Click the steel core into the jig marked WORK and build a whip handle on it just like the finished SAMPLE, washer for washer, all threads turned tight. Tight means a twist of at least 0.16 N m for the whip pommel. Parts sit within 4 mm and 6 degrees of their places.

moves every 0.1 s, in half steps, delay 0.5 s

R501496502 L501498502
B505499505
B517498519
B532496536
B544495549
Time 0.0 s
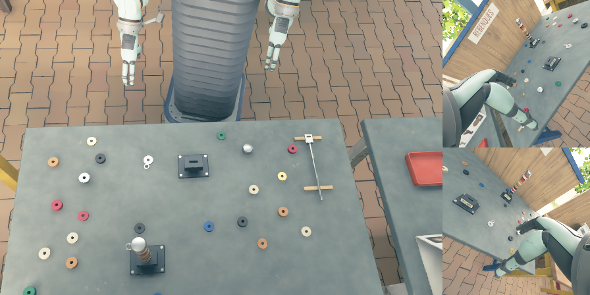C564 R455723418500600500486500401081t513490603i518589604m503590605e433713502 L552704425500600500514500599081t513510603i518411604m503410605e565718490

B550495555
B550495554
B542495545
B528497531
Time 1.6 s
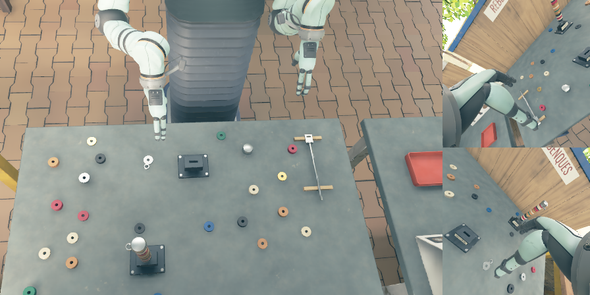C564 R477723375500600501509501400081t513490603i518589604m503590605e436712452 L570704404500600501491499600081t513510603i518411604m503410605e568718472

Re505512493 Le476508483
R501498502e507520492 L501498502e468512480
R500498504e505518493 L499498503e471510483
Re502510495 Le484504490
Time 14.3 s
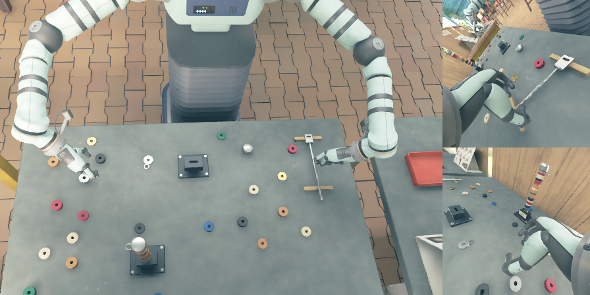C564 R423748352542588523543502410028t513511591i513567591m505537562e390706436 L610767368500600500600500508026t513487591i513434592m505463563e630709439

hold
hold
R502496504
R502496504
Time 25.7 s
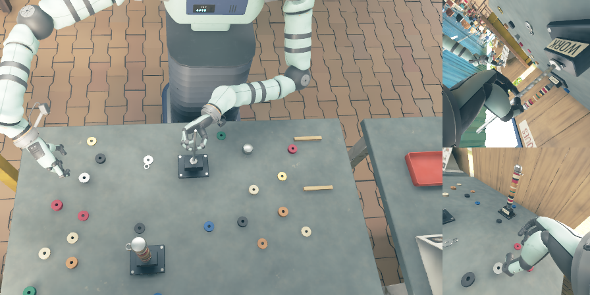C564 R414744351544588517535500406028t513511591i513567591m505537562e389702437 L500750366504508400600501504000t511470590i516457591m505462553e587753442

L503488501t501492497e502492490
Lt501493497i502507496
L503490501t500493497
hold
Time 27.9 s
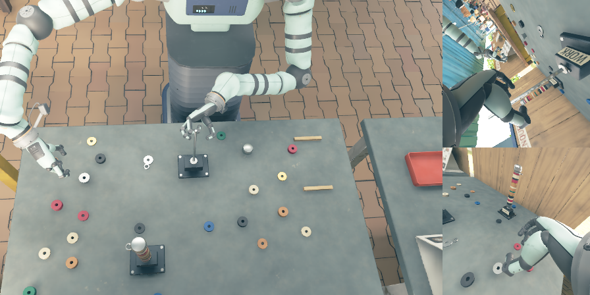C564 R414744350544588517535500406028t513511591i513567591m505537562e388702437 L506745374509523403599511512028t513489591i513433591m505464561e589755447

L536494496526486521500
L536498491526486521500
L537500488527488518500e500498496
L536502487527488518500e503496492
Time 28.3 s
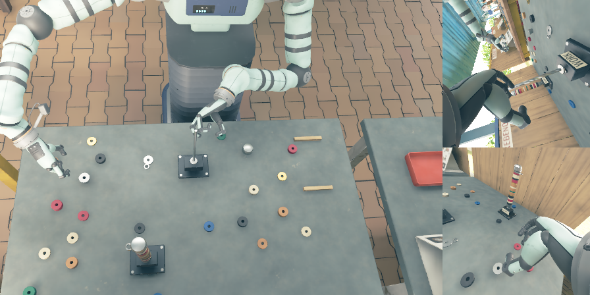C564 R414744350544588517535500406028t513511591i513567591m505537562e388702437 L513743375513545411594522525028t513489591i513432591m505464562e589757449

L536504487528486520500
L536504487526486521500
L536504487526488521500
L538504486528488520500
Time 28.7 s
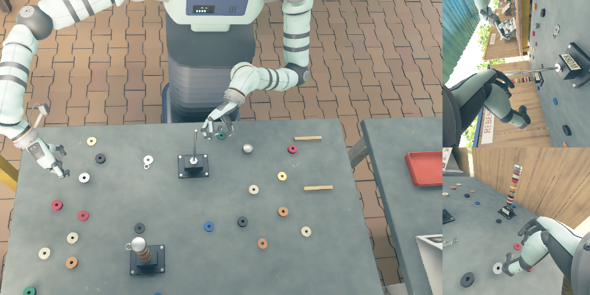C564 R414744350544588517535500406028t513511591i513567591m505537562e388702437 L521744373512563424587530539028t513489591i513432591m505464562e589758450

L537504484528486520500
L537504484528486520500
L538504486526488521500
L538504486526488521500
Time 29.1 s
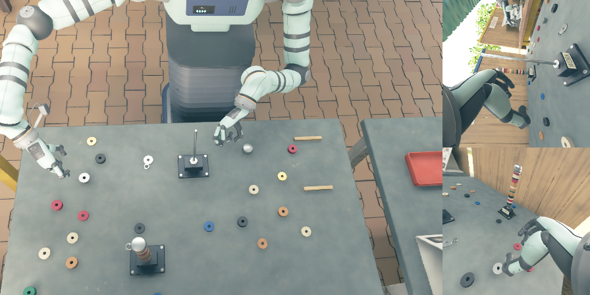C564 R414744350544588517535500406028t513511591i513567591m505537562e388702437 L528746370508579439578533553028t513489591i513432591m505464562e589757450

L538506486528486520500
L538506486527486518500
L538506486525488519500
L538506486526488521500
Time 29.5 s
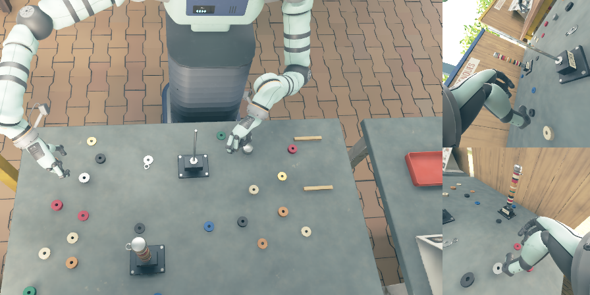C564 R414744350544588517535500406028t513511591i513567591m505537562e388702437 L536748367499591458567532567028t513489591i513432591m505464562e589756448

L539506485528488520500
L539506485528488520500
L538506486526486521500
L538506486526486521500
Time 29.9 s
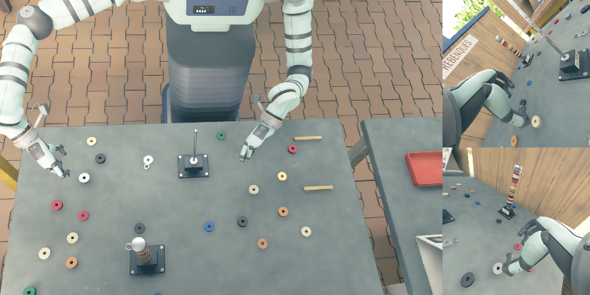C564 R414744350544588517535500406028t513511591i513567591m505537562e388702437 L543750364488596477555526579028t513489591i513432591m505464562e591754446

L538508488527488518500e505486484
L537508488525488519500
L534506488522488518500
L527504491518492513500
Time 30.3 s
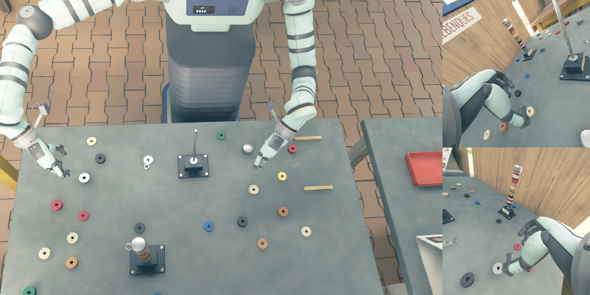C564 R414744350544588517535500406028t513511591i513567591m505537562e388702437 L551752361474596495544516588028t513489591i513432591m505464562e594751443

L520502495513494509500
hold
L504498500
hold
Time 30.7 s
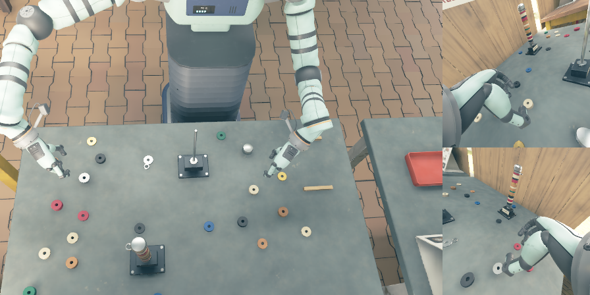C564 R414744350544588517535500406028t513511591i513567591m505537562e388702437 L558754358460591511534504594028t513489591i513432591m505464562e596748440

hold
hold
hold
L502498504
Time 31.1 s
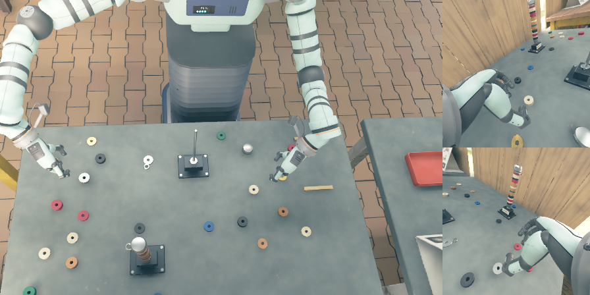C564 R414744350544588517535500406028t513511591i513567591m505537562e388702437 L561755357456588515531500595028t513489591i513432591m505464562e597747439

hold
L501498502
L501498502
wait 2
B503497500
B510488500
B520476500
L493500495502500499500 B529467500
B533462500
B532462500
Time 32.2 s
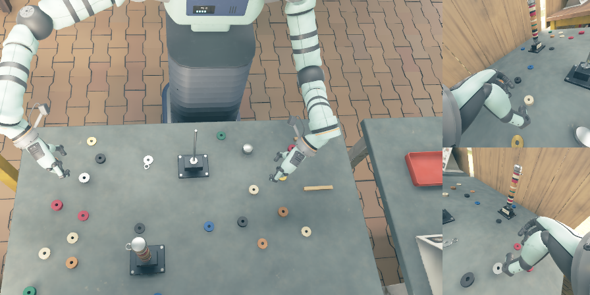C564 R414744350544588517535500406028t513511591i513567591m505537562e388702437 L561755357456588515531500595028t513489591i513432591m505464562e597747438

B528467501
B519477501
B509490500
hold
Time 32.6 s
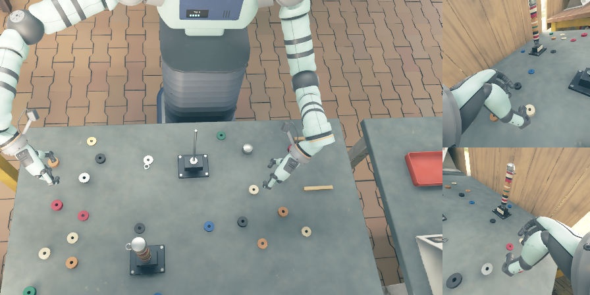C564 R404744340544588517535500406028t513511591i513567591m505537562e376703424 L551755347456588515531500595028t513489591i513432591m505464562e584747426

hold
hold
hold
hold
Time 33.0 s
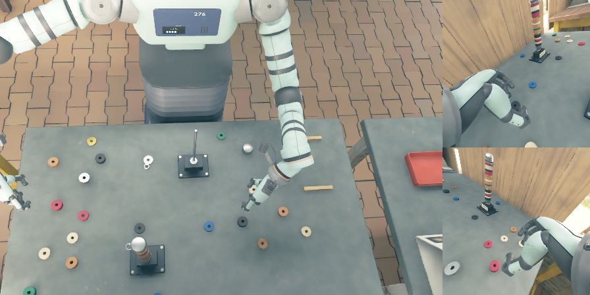C564 R392745327544588517535500406028t513511591i513567591m505537562e366702415 L538756334456589515531499595028t513489591i513432591m505464562e576747417

hold
hold
hold
hold
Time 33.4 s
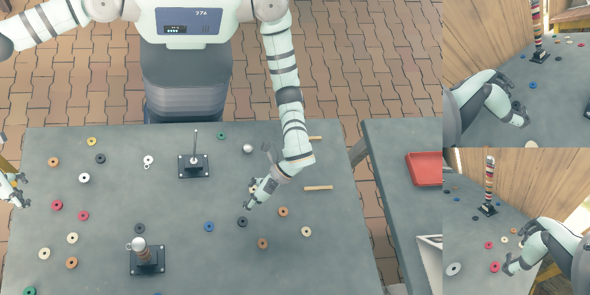C564 R393744328544588517536500407028t513511591i513567591m505537562e367702415 L540755335456588515531500595028t513489591i513432591m505464562e575747416

hold
Le530484498
L501496502e565464501
Le575452498
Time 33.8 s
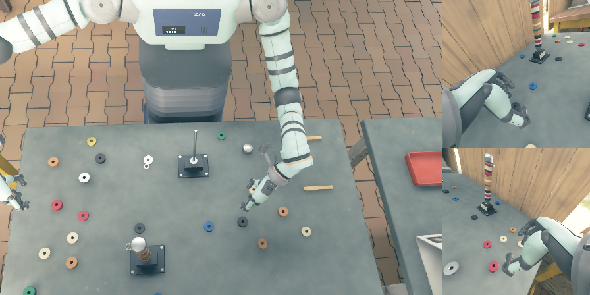C564 R393744328544588517535500406028t513511591i513567591m505537562e367702415 L539755335456588515531500595028t513489591i513432591m505464562e576747417

Le572444497
Le564438495
Le556432492
Le547430490
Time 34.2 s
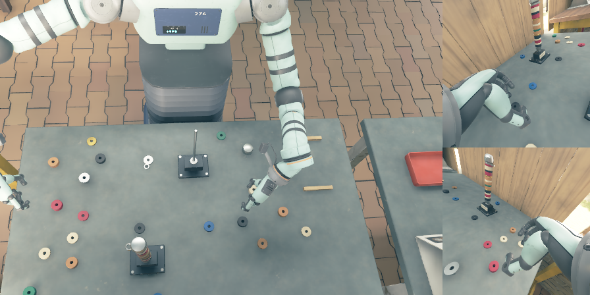C564 R392744328544588517535500406028t513511591i513567591m505537562e367702415 L539755335456589515531499595028t513489591i513432591m505464562e582743417

Le530448492
hold
L502498504
hold
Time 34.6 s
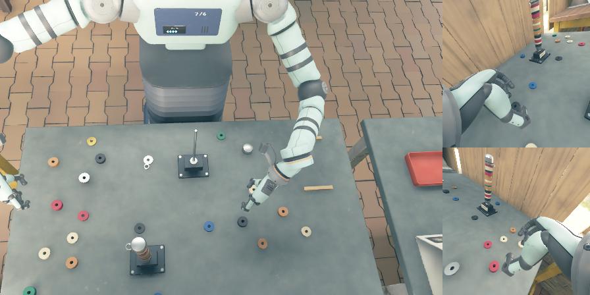C564 R393744328544588517535500406028t513511591i513567591m505537562e367702415 L539755335456589515531499595028t513489591i513432591m505464562e597730416

hold
R512510519500498500500 L508516494500504500500
R525526537 L515540486500508500500
R536542554500496500500 L519556479498510501500
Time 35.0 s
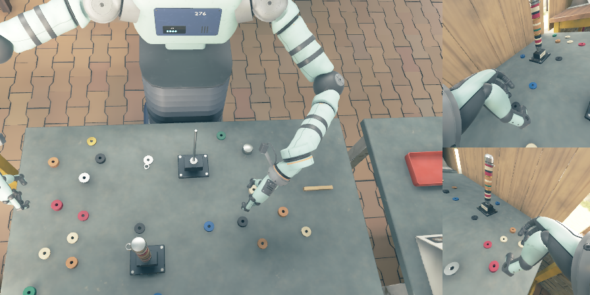C564 R393744328544588517535500406028t513511591i513567591m505537562e367702415 L539755335456588515531499595028t513489591i513432591m505464562e601724416

R544552565500494500500 L522562473498510501500
R547558573500494500500 L520556477500510500500
R548560574500494500500 L514542484499508498500
R545560573500494500500 L508520494
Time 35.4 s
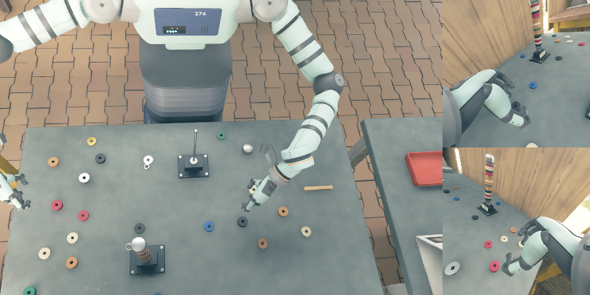C564 R394746330544588517536500407028t513511591i513567591m505537562e365702418 L540758334456588516533499594028t513489591i513432591m505464562e599725415

R543554568499494498500
R536542554
R525528537502496499500 L501498502500500500500
R512514521
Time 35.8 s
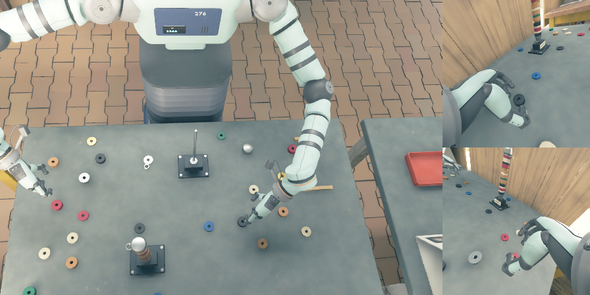C564 R403759344543589518539500408028t513511591i513567591m505537562e361703428 L545771329457588520541500591028t513489591i513432591m505464562e592730411

hold
hold
R501496502
L502496504
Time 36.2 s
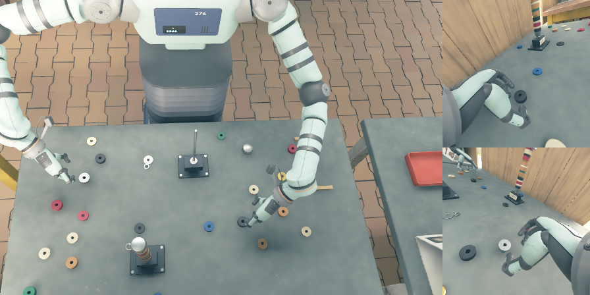C564 R412770358542588520543500410028t513511591i513567591m505537562e360706434 L545773328457588520541500591028t513489591i513432591m505464562e591730411

hold
hold
hold
hold
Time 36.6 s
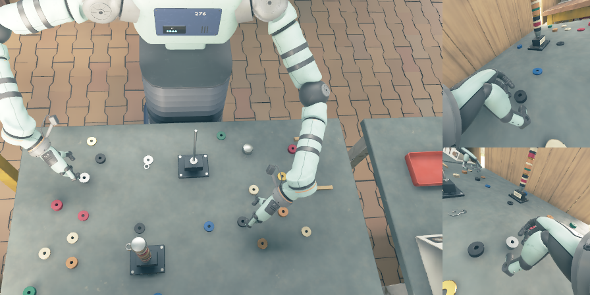C564 R412771359542588521543500410028t513511591i513567591m505537562e360706434 L545773328457588520541500591028t513489591i513432591m505464562e591730411

R512508488t500502500i500499500
R523520475t500505499i500496499m500500499
R523526475t500502500i500499500m500500501
R516526483m500500501
R510524493t500498500i500501501m500500501
R504520500
R503510501t500499500
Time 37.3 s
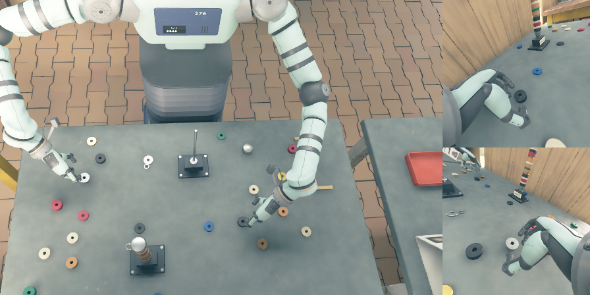C564 R415774356543588521543500410026t513513591i513566591m505537562e361710431 L545773328458588520541500591028t513489591i513432591m505464562e591730411

R501500502
hold
hold
R502502504
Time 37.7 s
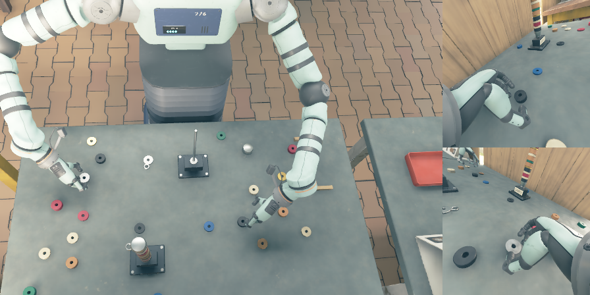C564 R417780353543588521543500410026t513513590i513566592m505536563e364715428 L545773328457588520541500591028t513489591i513432591m505464562e591730411

R502506504t500503500i500497500e502502495
R502504504t501505500i501495500
Ri501495500
Ri501495500
Ri500495500
hold
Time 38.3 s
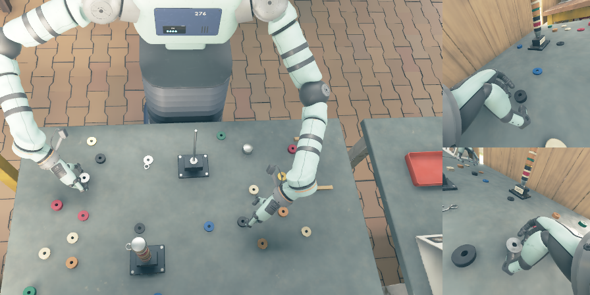C564 R417781353542588521543500410026t513513591i513566592m505536563e364716428 L545773328457588520541500591028t513489591i513432591m505464562e591730411

Rt500498500i500499500
Rt500505498i501493497m500500498
Rt501513496i503487494m500500497
Rt501517494i503484492
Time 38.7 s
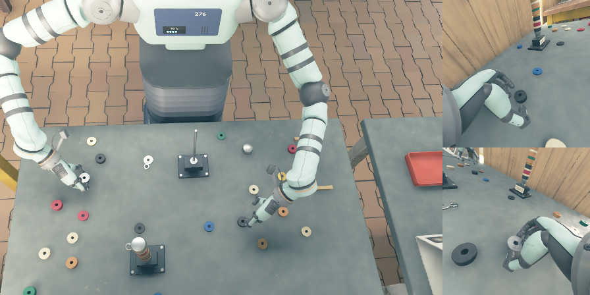C564 R417782353542588521543500410019t514517591i514560592m505536563e364716428 L545773328457588520541500591028t513489591i513432591m505464562e591730411

Rt501514496i502487494m500500497
Rt501515496i502485494m500500497
R501494502t501513496i502487495
R501476502t501511496i502488495m500500497
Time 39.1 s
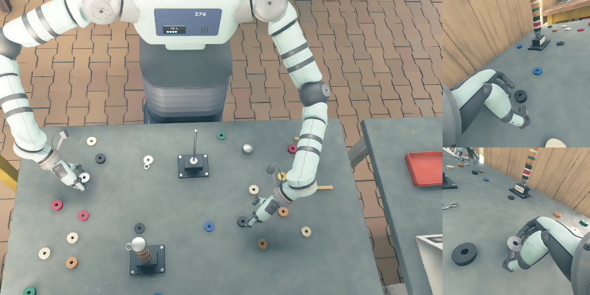C564 R417782353542588521543500410016t514518590i514557591m505537561e364716428 L545773328457588520541500591028t513489591i513432591m505464562e591730411

R504454503t501509497i502489496
R515438504t500508497i501491496m500500497
R531428505500498500500t500506498i501492497
R555426506500496500500t500505498i501493497m500500498
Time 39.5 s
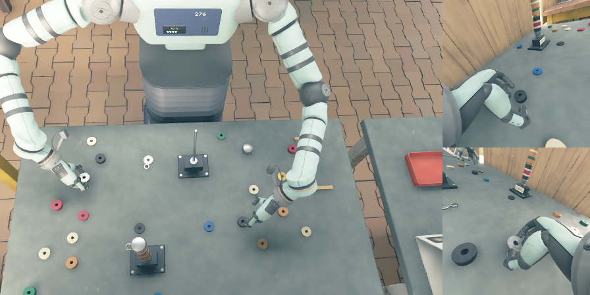C564 R417782353542588521543500410016t514519591i514557592m505537558e364716428 L545773328457588520541500591028t513489591i513432591m505464562e591730411

R573426508500494500500i501493498m500501498
R583428510500494500500t500504498i501494498
R585428509499494498500
R583428510499494498500
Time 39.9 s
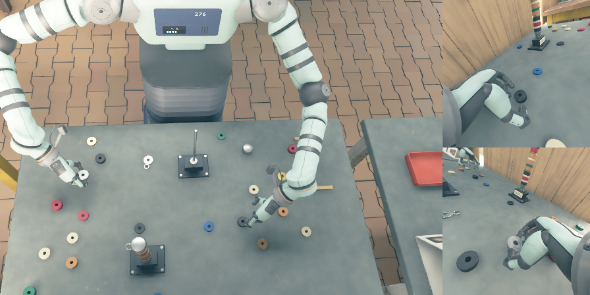C564 R419772353542588520543500410016t514519591i514557592m505537555e362707428 L545773328457588520541500591028t513489591i513432591m505464562e591730411

R583428510
R583428510500494500500t499503499
R583428510502494499500
R583428510501494497500
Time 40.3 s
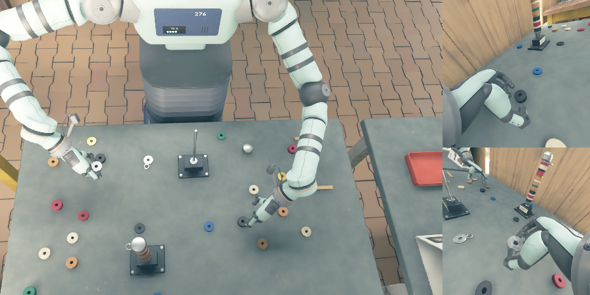C564 R435756355541589522547500412016t514519591i514558592m505538553e363700422 L545773328457588520541500591028t513489591i513432591m505464562e591730411

R583428510499494498500
R583428510500494500500
R583430510500494500500
R584432512499494498500
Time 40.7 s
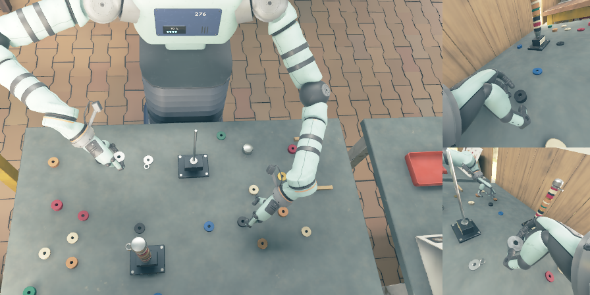C564 R453741357540589523550500414016t514519591i514558592m505538553e368698412 L545773328457588520541500591028t513489591i513432591m505464562e591730411

R585438514499496498500
R580456516499496498500
R570474519500496500500
R554488518500496500500
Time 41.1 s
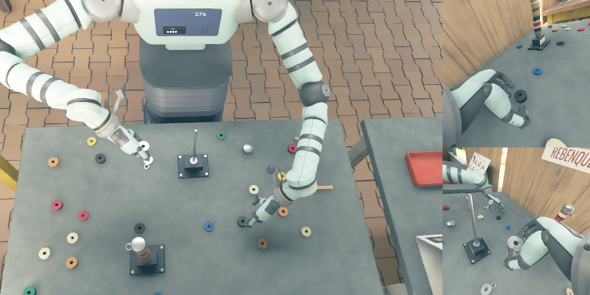C564 R472726359539589526554500416016t514519591i514558592m505538553e377695399 L545773328457588520541500591028t513489591i513432591m505464562e592730411

R536496513
R518498509
R504498504499500498500
hold
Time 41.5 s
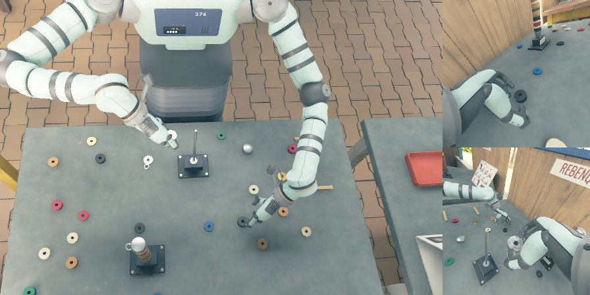C564 R490715362538588527557500418016t514519591i514558592m505538553e390692388 L545773328457588520541500591028t513489591i513432591m505464562e592730411

hold
hold
hold
hold
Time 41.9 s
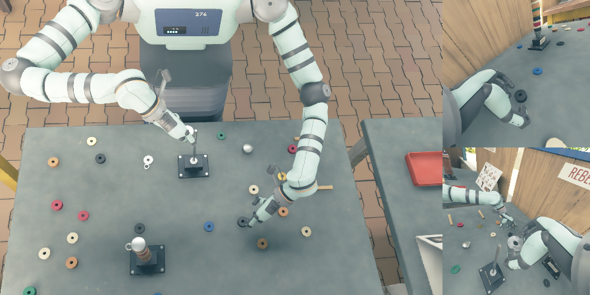C564 R496715364538588527558500419016t514519591i514558592m505538553e394692385 L545773328457588520541500591028t513489591i513432591m505464562e592730411

hold
R506498508 L488508490t500498500i500501500
R514498515 L478520478t500495499i500504499m500500499
R518498518 L477526476t500498500i500502500m500499500
R518498518 L483526484t501496499i501504499m500500499
R514500515 L489522492t500501500i500499500m500500501
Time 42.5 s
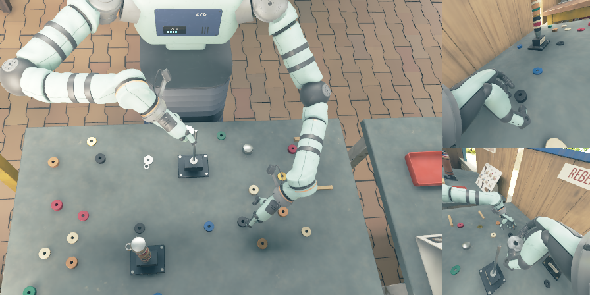C564 R496715364538588527558500419016t514519591i514558592m505538553e394692385 L545773328457588520541500591028t513489591i513432591m505464562e592730411

R512502512 L496518500
R507502510 L499510503
R504502507
R502506504
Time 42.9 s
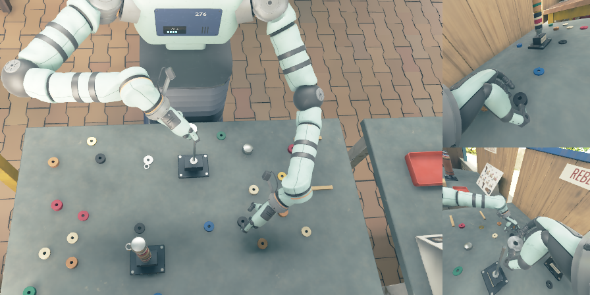C564 R499715366538588527558500419016t514519591i514558592m505538553e397692383 L542778323457588520542500591024t513486590i513435591m505463562e584731406

R499508503 Lt500501500
R498508501
R499508503
hold
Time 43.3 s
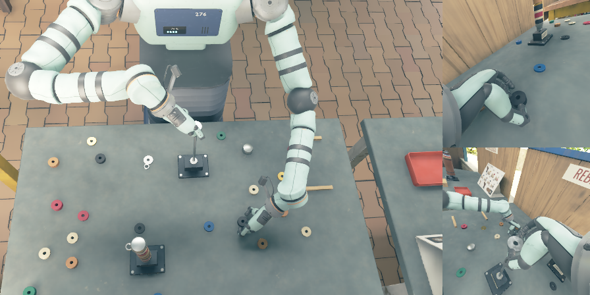C564 R502716368538588527558500419016t514519591i514558592m505538553e398692383 L541782323457588520542500591025t513486590i513434591m505463563e582732406

hold
hold
hold
hold
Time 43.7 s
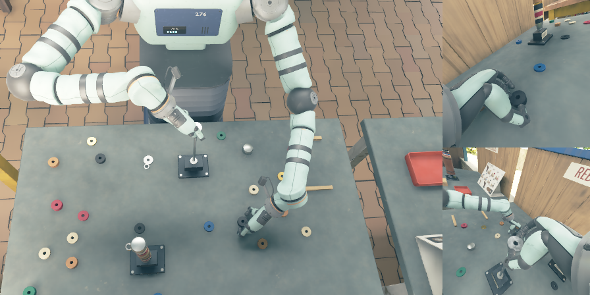C564 R502719368538588527558500419016t514519591i514558592m505538553e398694383 L541782323457588520541500591026t513487590i513434591m505463563e582732406

L498494501
hold
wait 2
R501516502 L498502505
R501538502 L499508507t500498500i500502500
